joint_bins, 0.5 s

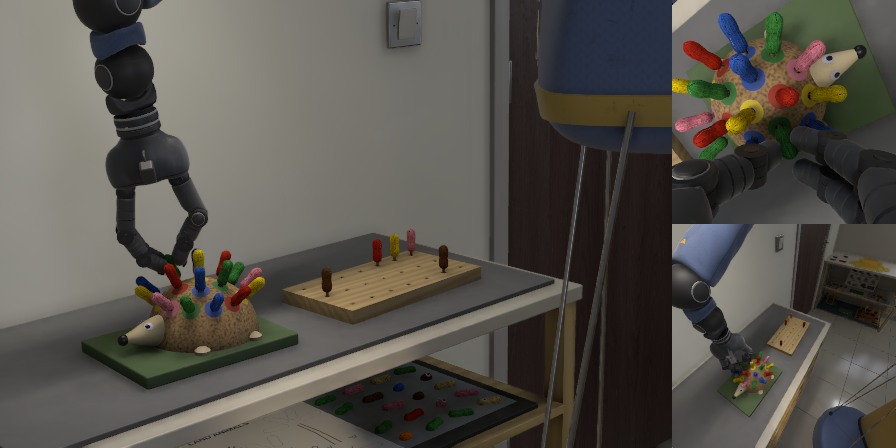R joints 93 31 -122 97 -69 1 132, 718 -227 936, -12 -12 -99, 91 39 -16, 6, tips 0 -12 177, 15 14 178, -15 19 178. Torso joints 902. Base. Camera 55 1146 1357, 28 -93 -25, -96 -28 -3

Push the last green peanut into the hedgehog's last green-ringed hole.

127 128 128 128 129 127 128 0 128 122 130 128 128 128 128 128 128 128 128 128 128
